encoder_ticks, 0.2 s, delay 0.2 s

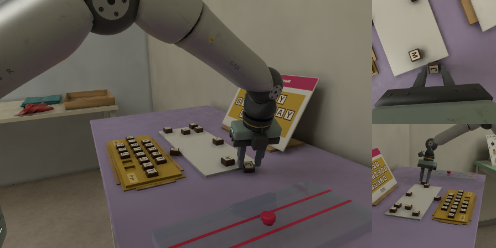R joints 10 55 24 70 0 51 -70, 707 112 32, 9 33 -94, 96 -28 0, 36. Torso joints 512. Camera 325 -421 322, 35 90 -27, 93 -38 -4
2160,2669,2320,2848,2043,2626,1250,36,512

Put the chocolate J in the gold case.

2156,2678,2319,2847,2041,2616,1251,36,512
